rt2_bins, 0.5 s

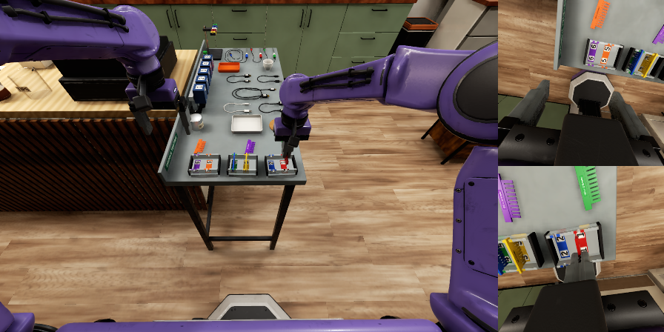R 557 -124 78, 0 0 -100, 4 -100 0, 3. L 529 205 205, 0 0 -100, 0 -100 0, 94. Camera 126 -2 551, 62 0 -78, -1 -100 0

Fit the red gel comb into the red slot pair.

0 128 127 125 128 128 128 255 128 128 128 128 128 128 0
